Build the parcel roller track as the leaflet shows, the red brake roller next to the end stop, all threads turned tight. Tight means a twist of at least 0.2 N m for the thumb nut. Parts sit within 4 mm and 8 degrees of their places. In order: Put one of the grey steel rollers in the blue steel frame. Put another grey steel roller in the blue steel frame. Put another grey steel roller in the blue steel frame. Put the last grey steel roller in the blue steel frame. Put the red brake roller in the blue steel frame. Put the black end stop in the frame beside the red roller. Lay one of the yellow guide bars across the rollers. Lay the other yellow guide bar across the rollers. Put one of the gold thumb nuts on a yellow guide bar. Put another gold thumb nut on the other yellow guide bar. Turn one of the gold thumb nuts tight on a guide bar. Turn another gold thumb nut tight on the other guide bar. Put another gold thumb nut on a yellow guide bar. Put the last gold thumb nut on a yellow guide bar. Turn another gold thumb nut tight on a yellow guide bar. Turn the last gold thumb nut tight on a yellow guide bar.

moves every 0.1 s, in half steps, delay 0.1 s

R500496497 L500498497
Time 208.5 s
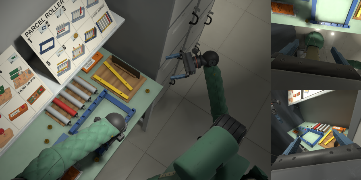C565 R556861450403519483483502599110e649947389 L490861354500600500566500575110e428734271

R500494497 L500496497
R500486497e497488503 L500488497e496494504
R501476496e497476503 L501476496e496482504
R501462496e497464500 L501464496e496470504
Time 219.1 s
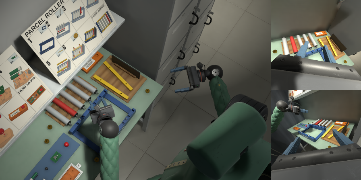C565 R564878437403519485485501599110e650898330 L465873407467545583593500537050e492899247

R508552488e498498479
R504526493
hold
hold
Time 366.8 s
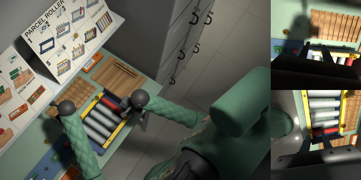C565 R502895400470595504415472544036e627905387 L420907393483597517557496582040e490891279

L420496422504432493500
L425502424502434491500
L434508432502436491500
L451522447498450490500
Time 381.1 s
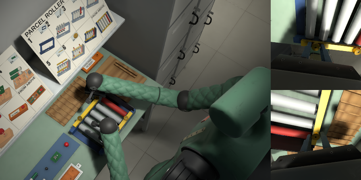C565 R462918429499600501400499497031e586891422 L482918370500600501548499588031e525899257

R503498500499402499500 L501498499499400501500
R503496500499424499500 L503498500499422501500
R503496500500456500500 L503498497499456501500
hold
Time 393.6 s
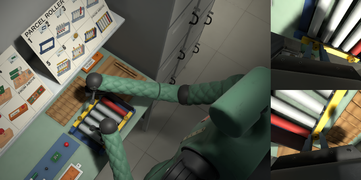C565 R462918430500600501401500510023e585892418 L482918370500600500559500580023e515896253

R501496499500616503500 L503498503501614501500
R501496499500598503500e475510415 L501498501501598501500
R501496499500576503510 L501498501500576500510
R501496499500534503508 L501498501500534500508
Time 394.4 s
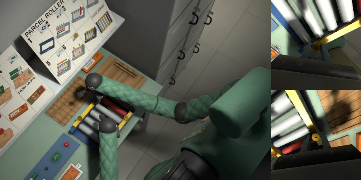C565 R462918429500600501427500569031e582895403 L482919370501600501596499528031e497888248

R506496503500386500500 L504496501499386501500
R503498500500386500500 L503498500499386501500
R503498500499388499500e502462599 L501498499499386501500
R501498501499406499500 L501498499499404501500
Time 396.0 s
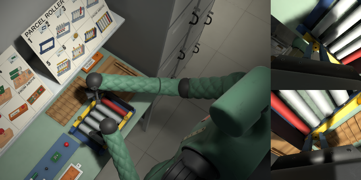C565 R462918429500600500407500462024e586887432 L482919370500600500514500599023e534902261

R501496499500618503500 L503496503500618500500
R501496499500618503500 L503496503500618500500
R501496499499614504500e475516399 L501496501503614500500
R501496499499596504500 L503496500503596500500
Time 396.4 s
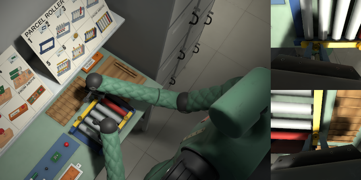C565 R462918430501600501413500550023e583894407 L482919370500600500587500550023e501890248

R501496499500574503510 L503496500500574500510
R501498499499534501508 L503498500500532500508
R500498500499492501500 L501498501500490500500
R500498500499442501500e506492559 L501498501500442500500
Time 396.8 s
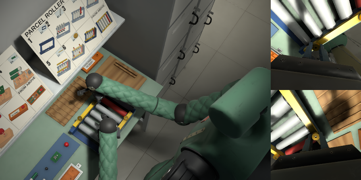C565 R463918429501600501441500581024e581895399 L482919370501600501599499511029e492885246

R503496503500406500500 L504498501499406501500e596552531
R506496503500388500500 L506498500499390501500
R504496501499384501500 L504498501499384501500
R503498500497384500500e505468602 L501498499499384501500
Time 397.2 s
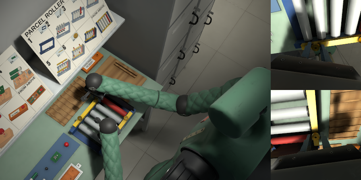C565 R462918429500600501404500527031e585892418 L482919370500600500572499569031e515896253

R501498499499386499500 L501498499499386501500
R501498501499404499500 L501498499499404501500
R501496501500424500483 L503498500499424501483
R503496500499468501500 L503498500499468501500
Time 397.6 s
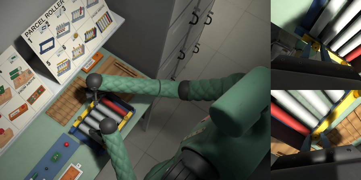C565 R462919430500600501410500455031e586886435 L482919370500600500506500600031e538903264

R501496499499510501500 L503498500500510500500
R500498497500558500500 L501496501501558501500
R500496500500594500500e488524430 L501496501501594501500
R503498497500612500500 L501496501503614500500
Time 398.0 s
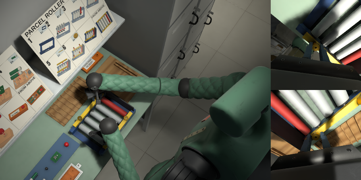C565 R462918429500600500404500471030e586889427 L482919370500600500522500598023e528900258

R501496499501618501500 L501496501503620500500
R501496499500616503500e479522400 L501496501501620501500
R501496499500614503500 L501496501501616501500
R503496500500596503500 L501496501500596500500
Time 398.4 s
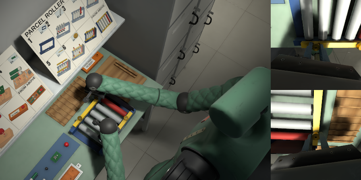C565 R462918429500600501413500549025e583894408 L482919370501600501586499550023e502890248

R503496500500576503510e477504433 L501496501500576500510
R501496499499534501506 L501496501500536500508
R503496500499492501500 L501496501501492501500
R501496501501442501500 L504498501500444500500
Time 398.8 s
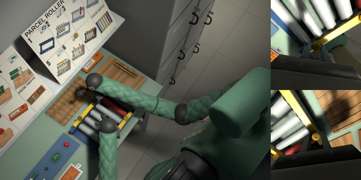C565 R462918429500600500439500580031e581895400 L482919370501600501599499513033e493886247

R504496501501406501500e510486590 L504498501499408501500
R504496501500388500500 L504498501499388501500
R503498503499384499500 L503498500499384501500
R500498500499382499500e502466605 L503498500500384500500
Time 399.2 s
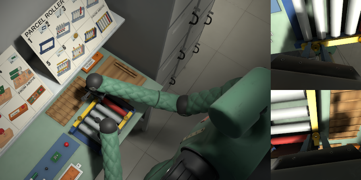C565 R462918429500600501404499527031e585892419 L482919370500600500571500570031e515896253

R500498500499388499500 L501498499500388500500
R501496501499402499500 L501498499499402501500
R503496500497426500483 L504498498499426501483
R503496500497468500500 L503498500499468501500
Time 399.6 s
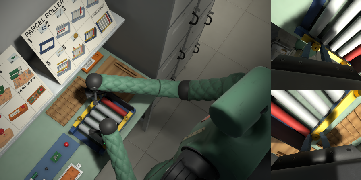C565 R462918429500600501408501461031e586887432 L482919370501600500513499599031e534902261

R501498499499510501500 L501498499499510501500
R500498497500558500500 L501496501500560500500
R501498499500594500500e490526431 L501496501501596501500
R501498499500614500500 L501496501501614501500
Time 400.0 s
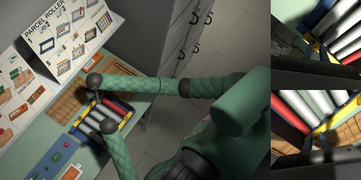C565 R462918429500600500407500462025e586887432 L482919370500600500514500599024e534902261

R501498499500618503500 L501496501501618501500
R501498499500618503500 L501496501500618500500
R501498499500614503500e477516401 L501496501500616500500
R501498499500600503500 L501496501501600501500
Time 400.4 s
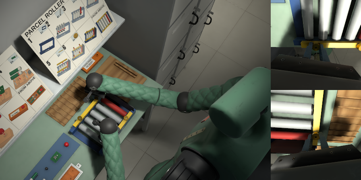C565 R462918430500600501408500540023e584893413 L482919370500600500580500559023e507893250

R501498499499574501510 L501496501501574501510
R501498499499536501508 L503496503500536500508
R501498499499492501500 L503496503500494500500
R501498501499444501500e506492559 L503498503500444500500
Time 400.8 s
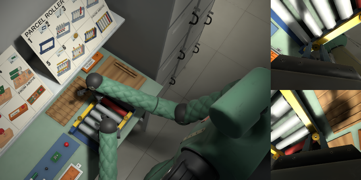C565 R462918429500600501439500579031e581895400 L482919370501600500599499513031e492885247

R503496503500406500500 L503498500499406501500e595550526
R506496503500388500500 L504498501499388501500
R503496500500384500500 L506496500499384501500
R503496500499386501500 L503498500499386501500
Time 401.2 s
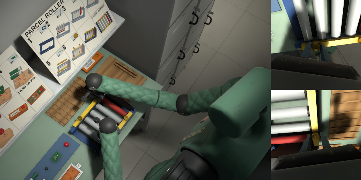C565 R462918429500600501404500526031e585892419 L482919370501600500571499570031e515896253

R501496499499388499500e499464596 L501498499499388501500
R503498500499404499500 L501498499499404501500
R501498501499426499500 L501498499499426501500
R501498499497458500500 L501498499500458503500
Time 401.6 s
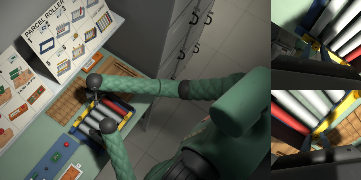C565 R462918429500600501411500455031e587886435 L482919370501600500506500600031e537903264

hold
R501496499500498500500
hold
hold
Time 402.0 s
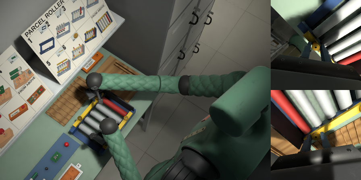C565 R462918429500600500417500444031e586885437 L482919370500600500493500600031e540903264

hold
R503498500500512500483 L503496503500512500483
R503496500500528500500 L503496503500528500500
R504496498500562500500 L500498500500562500500
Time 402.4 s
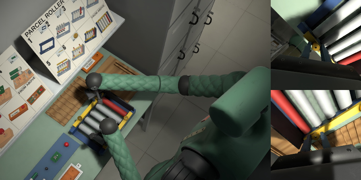C565 R462919429500600500414500449031e586886435 L482919370500600500499500600029e537902263

R501496499500594503500e491526430 L503498503501594499500
R501496499500612503500 L503498503501612499500
R501496499501614501500 L503498503501614501500
R501496499500618503500e478524399 L503498503501618501500
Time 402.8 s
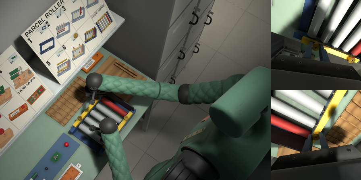C565 R462918429500600501401500511023e585892418 L482919370500600500560500580023e513895252

R501496499500614503500 L501498501501614501500
R503496500500598503500 L501498501500598500500
R503496500500576503510 L501498501500576500510
R503496500499534501508e487500475 L501498501500534500508
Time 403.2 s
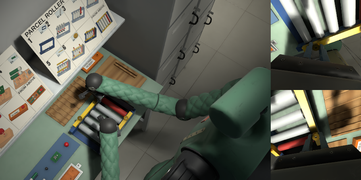C565 R462918429501600501434500575023e581895400 L482919370500600500598499520023e492885247

R503496500499490501500 L501498501500490500500
R503498503499442501500 L503498503500442500500
R501496501499406501500 L504496501500408500500
R501496501500390500500e511478604 L506496500499390501500e618556537
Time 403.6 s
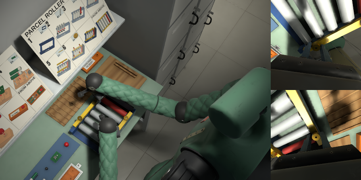C565 R462919429500600501428500569031e582895404 L482919370501600500596499528031e496887247

R503496500500386500500 L504498498499386501500
R503498500500384500500 L504500498499382501500
R503498500499386499500 L501498499499386501500
R501498501499404499500e496464582 L503498500499404501500
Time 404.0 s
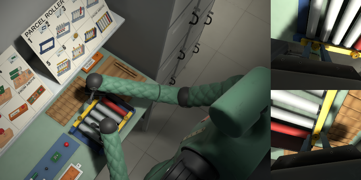C565 R462919429500600501401500486031e586888429 L482919370501600500537499593031e528900258

R501496501499428499483 L503498500499428501483
R501496499499470501500 L500498500499468501500
R501496499499512501500 L501498499499510501500
R501498499499558501500 L501498501501560501500
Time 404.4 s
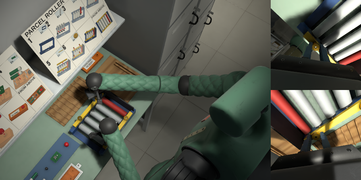C565 R462918429500600500414500449025e587886435 L482919370501600500498500600023e537903263

R501498499500594500500 L501498501501596501500
R501498499500614500500 L501498501501616501500
R501498499499620501500e482528403 L501498501501620501500
R501498499500618503500 L501498501501618501500
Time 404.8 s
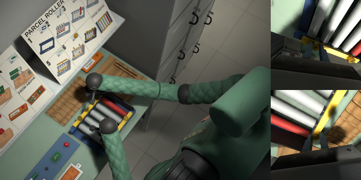C565 R462918429500600501400500500023e586890423 L482919370500600500551500586023e520898255

R501498499500616503500 L503498503501616501500
R501498499500600503500e476510411 L501498501500600500500
R501498499500576503510 L501498501500574500510
R501498499500536503508 L501498501500534500508
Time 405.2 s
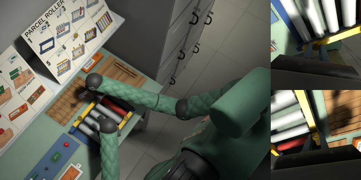C565 R463918429501600501428500570023e582894404 L482919370500600500596500526023e495887247

R501498499500492503500 L501498501500492500500
R503498503499442501500 L504498501500444500500
R504496501499406501500e510486590 L504498501500406500500
R504496501500390500500 L506498500500388500500
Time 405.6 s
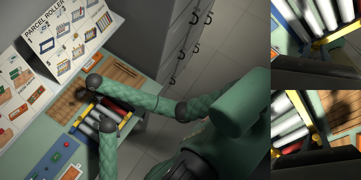C565 R462919429500600501422500562031e584894409 L482919370501600500593499536031e501890248

R504498501500386500500 L506498500499384501500
R501498501499386499500e501466600 L503498500499386501500
R501498501499388499500 L501498499499390501500
R501496501499402499500 L501498499499402501500
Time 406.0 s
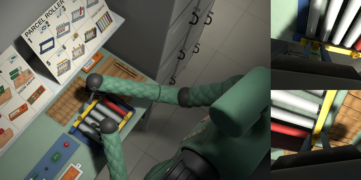C565 R462919429500600501401500486031e586888430 L482919370501600500537499593031e527900258

R503498500499428499483 L503498500499428501483
R501496499497470500500 L500498500499470501500
R501496499499510501500 L501498499499510501500
R501496499500560500500 L501496499501560501500
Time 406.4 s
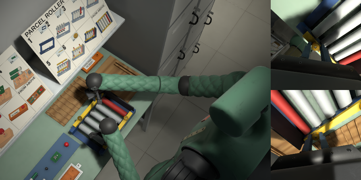C565 R462919429500600500415500447024e586885436 L482919370501600500497500600028e538903263

R501496499501596501500e490526431 L503496503501596501500
R501496499501612501500 L504496501501612501500
R501496499499618501500 L504496501500618500500
R501496499500618503500 L504496501500618500500
